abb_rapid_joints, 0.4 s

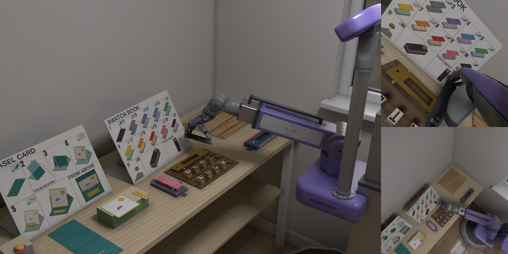R joints -21 103 49 -14 -72 20, 630 195 107, -6 -5 -100, 100 2 -6, 93, tips 15 -19 118, 21 113 114, 4 113 119, -13 111 117, -28 104 97. Torso joints 500. Base. Camera -493 1775 1135, 53 -72 -45, -81 -59 0
MoveAbsJ [-21.2,102.6,49.3,-13.8,-72.0,19.9], vmax, fine, tool0;
g_MoveTo 93.1;
Set_thumb [15.2,-18.5,117.5];
Set_index [21.4,113.1,114.2];
Set_middle [3.8,112.5,118.7];
Set_ring [-12.8,110.9,116.9];
Set_little [-28.2,103.9,96.9];
Set_torso [500.0];
Set_base [0.0,0.0,0.0];

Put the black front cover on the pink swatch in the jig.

MoveAbsJ [-31.7,101.4,80.6,-18.7,-74.0,30.7], vmax, fine, tool0;
Set_thumb [12.6,-16.2,117.6];
Set_index [21.4,108.7,115.5];
Set_middle [3.8,111.1,119.1];
Set_ring [-11.9,106.3,118.7];
Set_little [-28.2,103.9,97.0];
Set_base [0.2,-0.2,0.0];
